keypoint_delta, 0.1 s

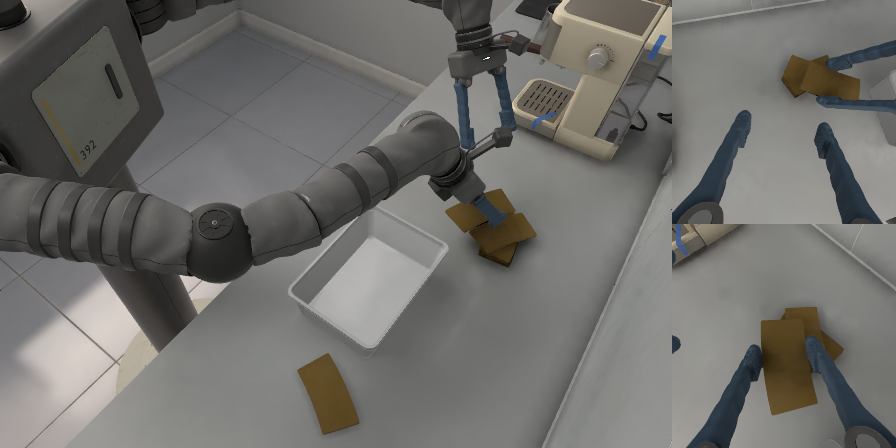R 273 693 589, 57 80 20, 38 -4 -92, 58. L 290 634 720, 26 85 -45, -87 1 -50, 86. Camera 776, 0 79 62, 100 0 0

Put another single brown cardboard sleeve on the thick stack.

R541515476506488508509490522 L484483559470500480530503527
